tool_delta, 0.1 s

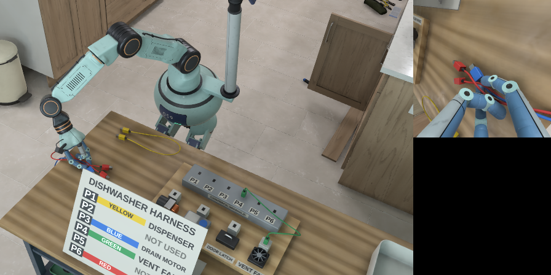R -332 1313 1073, 47 81 -36, -63 59 50, 14, tips 0 28 101, 9 1 146, -8 0 146. Base. Camera 1333, 6 72 69, 100 -9 0

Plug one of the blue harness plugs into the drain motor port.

R500500500500500500499t500500501i490499495m521495486 B500500500
